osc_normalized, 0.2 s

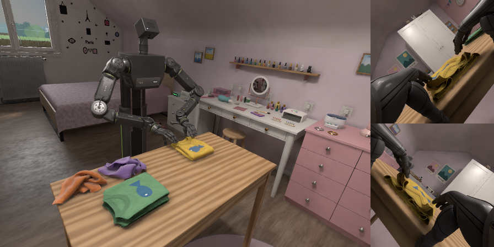R 506 -71 821, 58 17 -79, 76 22 61, 81, tips 12 -9 103, 18 87 105, 3 87 105, -11 87 103, -22 83 88. L 505 79 821, 58 -16 -80, -77 22 -61, 81, tips 12 9 104, 18 -88 105, 3 -88 106, -11 -88 102, -23 -84 88. Base. Camera 1327 -747 1387, -67 64 -37, 66 75 8

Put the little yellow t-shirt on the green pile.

[-0.001, 0.000, -0.058, 0.000, 0.000, 0.000, -0.99, 0.000, 0.000, 0.000, 0.000, 0.000, 0.000, 0.000, 0.000, 0.000, 0.000, 0.000, 0.000, 0.000, 0.000, 0.000, -0.002, -0.003, -0.059, 0.000, 0.000, 0.000, -1.00, 0.000, 0.000, 0.000, 0.000, 0.000, 0.000, 0.000, 0.000, 0.000, 0.000, 0.000, 0.000, 0.000, 0.000, 0.000, 0.000, 0.000, 0.000]
